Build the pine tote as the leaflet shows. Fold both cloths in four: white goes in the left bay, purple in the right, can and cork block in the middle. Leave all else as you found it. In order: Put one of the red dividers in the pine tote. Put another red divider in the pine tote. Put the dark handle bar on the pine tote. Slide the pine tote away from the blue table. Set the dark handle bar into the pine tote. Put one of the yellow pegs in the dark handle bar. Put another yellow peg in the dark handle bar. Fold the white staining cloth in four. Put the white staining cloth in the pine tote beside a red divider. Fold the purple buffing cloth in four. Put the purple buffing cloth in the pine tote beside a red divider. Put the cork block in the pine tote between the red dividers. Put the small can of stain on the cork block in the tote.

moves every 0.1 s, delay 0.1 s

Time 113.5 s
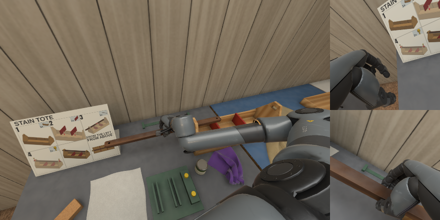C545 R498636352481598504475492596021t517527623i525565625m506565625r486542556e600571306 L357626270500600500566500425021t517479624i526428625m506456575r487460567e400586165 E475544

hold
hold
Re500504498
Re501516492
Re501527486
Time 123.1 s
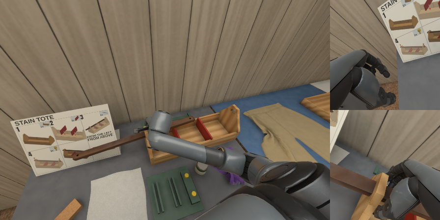C545 R481636350486599497478500598048t517515623i527580625m506579625r487540566e576611294 L358626270500600500566500425021t517479624i526428625m506456575r487460567e401586165 E475544

hold
R501499500501500499500t500502500i500497500m500498500
R510496503501499497500t500505499m500497499
R519493506502498494500t501513498i500494499m500493498r500500498
R524491508502497493500t500500501i500500499m500499500r500500501
R525491508502497493500t500496501i500501500m500502501r500500501
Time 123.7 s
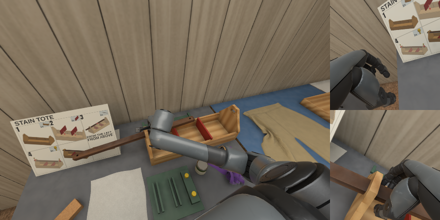C545 R486634352492600499476499597035t517523623i526575624m506574624r487540565e580608295 L358626270500600500566500425021t517479624i526428625m506456575r487460567e401586165 E475544

R528494509502497493500m500503501
R530495510502498493500e521486501
R532496510501498494500
R532497510501498494500
R533497510501498495500
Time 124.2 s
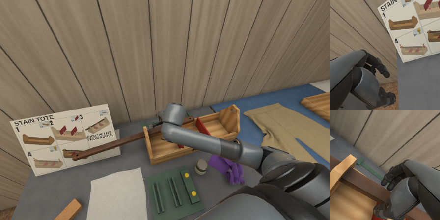C545 R503631357504600502472499596044t517517624i526577625m506577625r487540567e590601294 L358626270500600500566500425021t517479624i526428625m506456575r487460567e401586165 E475544

R530497510502498495500
R519498506
hold
hold
hold
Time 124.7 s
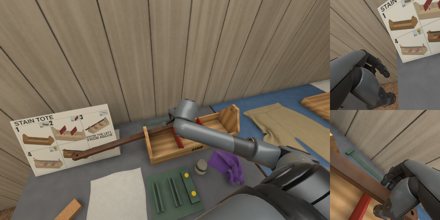C545 R513630361510599505469498595044t517517624i526577625m506577625r487540567e595598292 L357626270500600500566500425021t517479624i526428625m506456575r487460567e400586165 E475544

hold
Rt500504500i500497500m500497500
Rt500506500i500495500m500495500
Rt500506500i500495500m500495500
Rt500505500i500495500m500495500
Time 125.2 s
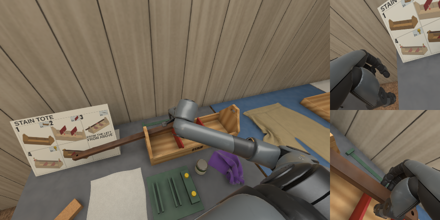C545 R513630361510599505469499595036t517521624i526573625m506573625r487540567e595598292 L357626270500600500566500425021t517479624i526428625m506456575r487460567e400586165 E475544

Rt500504500i500495500m500495500
Rt500504500i500495500m500495500
Rt500505500i500495500m500495500
Rt499500500i500495500m500497500
Rt500508498i500497499m500496498
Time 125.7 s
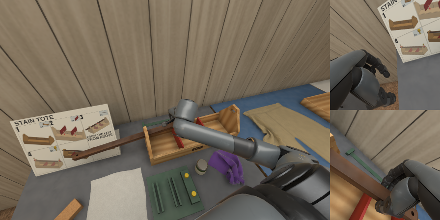C545 R513630361510599505469498595025t517525624i525567625m506567625r487540567e595598292 L357626270500600500566500425021t517479624i526428625m506456575r487460567e401586165 E475544

Rt502523493i499491497m500490496r500500497
Rt504536485i499485494m500485493
Rt505537484i499482494m500483492r500500497
Rt505537484i498481493m500481492r500500497
Rr500500497
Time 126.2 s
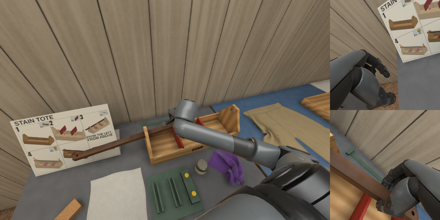C545 R513631361510599505469498595022t516528623i525566624m506566624r487540563e595598292 L358626270500600500566500425021t517479624i526428625m506456575r487460567e401586165 E475544

R502500500r500500497
R511503503499500502500r500500497
R520507507498500504500
R526510509497500505500r500501498
R528510509497500506500
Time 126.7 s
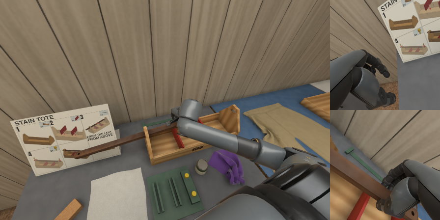C545 R518632363506600503469499595022t516528623i525566624m506566625r487540559e601596288 L358626270500600500566500425021t517479624i526428625m506456575r487460567e401586165 E475544

R531507511498500504500e518487485
R534504511499500502500r500501499e518484487
R538501512
R541501513
R543500514500500500500
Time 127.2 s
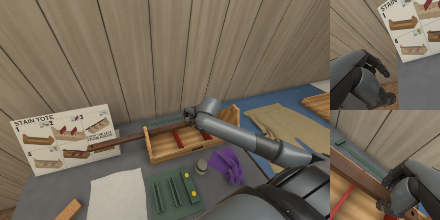C545 R536635369500600500469500595022t516528623i525566624m506566625r487542557e609588280 L358626270500600500566500425021t517479624i526428625m506456575r487460567e401586165 E475544

R543500514
R542499513
R541499513499500500500
R538499512
R534500510
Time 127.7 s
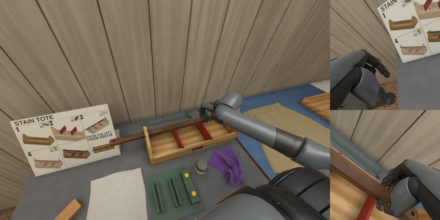C545 R559635376500600500469500595021t516528623i525566624m506566625r487542557e614581276 L357626270500600500566500425021t517479624i526428625m506456575r487460567e401586165 E475544

R528500508
R522499507
R512499504
hold
R500500500
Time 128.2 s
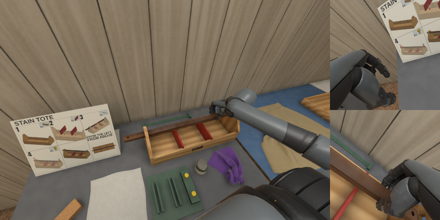C545 R570635380500600500469500595021t516528623i525566624m506566625r487542557e615578275 L357626270500600500566500425021t517479624i526428625m506456575r487460567e400586165 E475544

hold
hold
R503499502500499500500
R507499504
R510499505
R512500504
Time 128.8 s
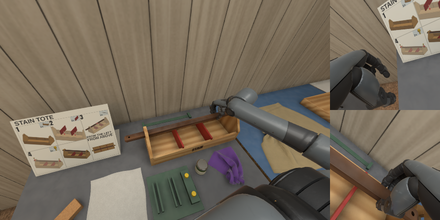C545 R572635381500600500469500595021t517528623i525566624m506566625r487542557e616578275 L358626270500600500566500425021t517479624i526428625m506456575r487460567e401586165 E475544

R514500504
R515500504e502493501
R516499505
R518500505t506536484r500501499
R518500506
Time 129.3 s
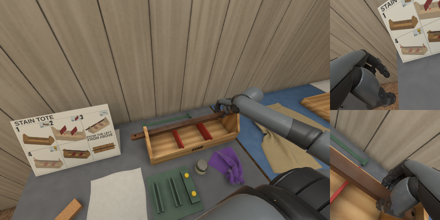C545 R580635384500600500469500595021t517528623i525566624m506566625r487542557e617575276 L358626270500600500566500425021t517479624i526428625m506456575r487460567e401586165 E475544

R517500505
R511500503
hold
hold
hold
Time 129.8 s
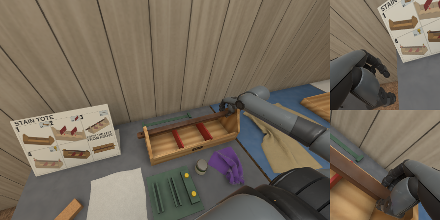C545 R586635385500600500469500595021t517528623i525566624m506566625r486543556e616574276 L358626270500600500566500425021t517479624i526428625m506456575r487460567e401586165 E475544

Rt503519494i499490497m500490496
Rt501500500i500499500m500499500
Rt500499500i500501500m500501500
Rt500499500i500502500m500502500
Rt500499500i500502500m500502500
Rt500498500i500502500m500502500
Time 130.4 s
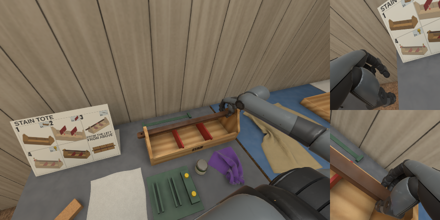C545 R586635385500600500469500595027t517525624i525568625m506568625r486543556e616574276 L357626270500600500566500425021t517479624i526428625m506456575r487460567e401586165 E475544

Rt500492500i501508500m500508500r500499504
Rt500490500i501510500m500510500r500498506
Rt500493500i501507500m500507500r500498507
Rr500499505
Rr500499504
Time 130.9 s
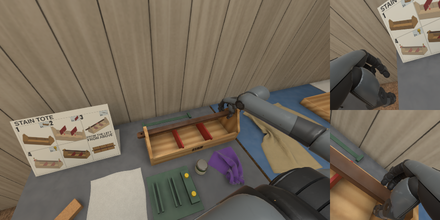C545 R586635385500600500469500595046t517516624i526578625m506578625r487541564e616574276 L357626270500600500566500425021t517479624i526428625m506456575r487460567e401586165 E475544

hold
R500489500
R500471500r500500501
R509463499500503500500
R525467497501509500500
